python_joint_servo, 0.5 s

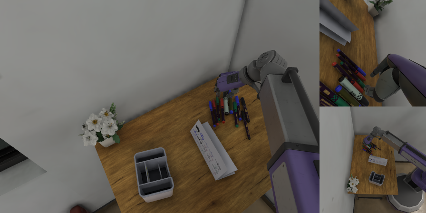R joints 88 88 197 -143 75 73, 176 -723 78, -1 -34 -94, 100 9 -4, 9, tips 15 28 122, 15 67 123, 6 36 87, -9 31 78, -18 32 71. Torso joints 559. Camera 259 -147 638, 22 -63 -75, -97 -24 -8
arm.servo_j([1.543, 1.538, 0.197, -2.489, 1.305, 1.283])
arm.gripper.move(0.009)
arm.move_thumb(0.015, 0.028, 0.122)
arm.move_index(0.015, 0.067, 0.123)
arm.move_middle(0.006, 0.036, 0.087)
arm.move_ring(-0.009, 0.031, 0.078)
arm.move_little(-0.018, 0.032, 0.071)
torso.move(0.559)

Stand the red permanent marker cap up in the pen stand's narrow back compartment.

arm.servo_j([1.542, 1.538, 0.196, -2.488, 1.305, 1.283])
arm.gripper.move(0.000)
arm.move_thumb(0.017, 0.044, 0.120)
arm.move_index(0.020, 0.052, 0.120)
arm.move_ring(-0.009, 0.032, 0.079)
